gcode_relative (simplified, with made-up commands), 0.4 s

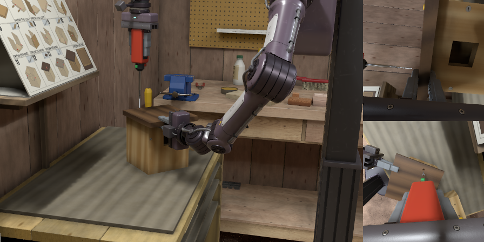R 534 89 401, 0 -1 -100, 96 -29 1, 42. L 443 132 189, 74 -68 0, 0 -1 -100, 15. Base. Camera 19 1569 595, 24 -94 -26, -97 -25 2

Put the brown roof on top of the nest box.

T1 G91 G1 X0.0 Y-0.1 Z-4.2 A0.0 B0.0 C0.0 S31.8
T2 G91 G1 X0.0 Y-1.0 Z0.1 A0.0 B0.0 C0.0 S0.0
